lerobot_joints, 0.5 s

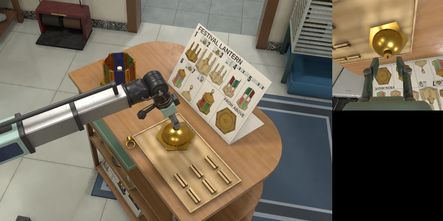R joints 57 97 141 141 0 -77 0, 488 -683 937, 18 -28 -94, 84 54 0, 46. Torso joints 574. Camera -423 -776 2028, 66 9 -75, 16 -99 2
{"j1.pos": 57.3, "j2.pos": 96.8, "j3.pos": 140.5, "j4.pos": 140.5, "j5.pos": -0.1, "j6.pos": -77.3, "j7.pos": 0.0, "grip.pos": 48, "t1.pos": 574.4}

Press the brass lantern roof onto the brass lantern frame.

{"j1.pos": 57.3, "j2.pos": 94.3, "j3.pos": 144.8, "j4.pos": 144.8, "j5.pos": 0.1, "j6.pos": -74.9, "j7.pos": -0.5, "grip.pos": 6, "t1.pos": 574.4}
